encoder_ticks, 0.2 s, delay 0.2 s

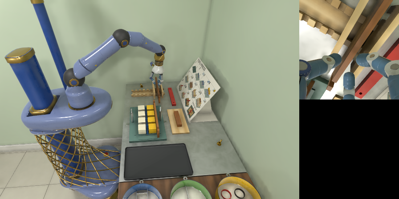R joints -13 52 23 75 -19 60 39, 553 250 118, -7 0 -100, 100 -2 -7, 25, tips 0 -21 147, 18 10 147, -18 10 146. Torso joints 575. Base. Camera 420 -879 817, 5 80 -60, 100 -8 -2
1905,2640,2309,2900,1836,2734,2490,25,0,-21,147,18,10,147,-18,10,146,575,0,0,2048

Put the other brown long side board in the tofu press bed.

1861,2695,2296,2833,1828,2731,2511,26,0,-21,147,18,10,147,-18,10,147,575,0,0,2048
